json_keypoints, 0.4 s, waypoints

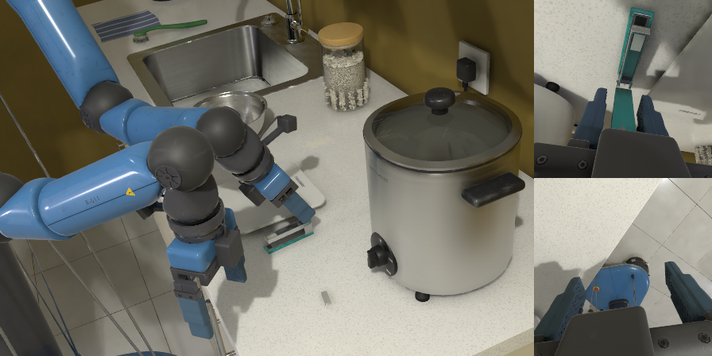R 616 -165 130, 0 0 -100, 0 -100 0, 94. L 610 130 61, 31 37 -87, -77 64 0, 38. Camera 1003 -679 726, -40 73 -55, 91 38 -15
{"right": {"points": [616.5, -165.3, 249.8, 616.4, -108.3, 129.7, 616.5, -222.3, 129.8]}, "left": {"points": [572.6, 85.2, 166.3, 587.6, 148.6, 61.5, 632.1, 111.7, 61.4]}}

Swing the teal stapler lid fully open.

{"right": {"points": [616.8, -165.1, 249.5, 616.7, -108.1, 129.5, 616.8, -222.1, 129.5]}, "left": {"points": [540.5, 46.8, 138.6, 581.0, 140.7, 69.5, 625.5, 103.7, 69.5]}}
